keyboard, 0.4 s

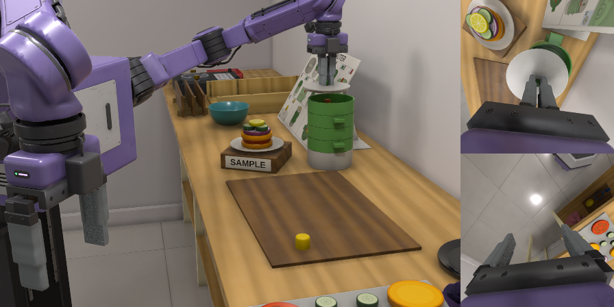R -185 294 574, 0 100 0, 40 0 92, 94. L 245 305 1545, -1 100 -1, 98 1 21, 10. Base. Camera 543, -1 31 95, 100 3 0

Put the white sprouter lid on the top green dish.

L> d6 f7 w5 x10
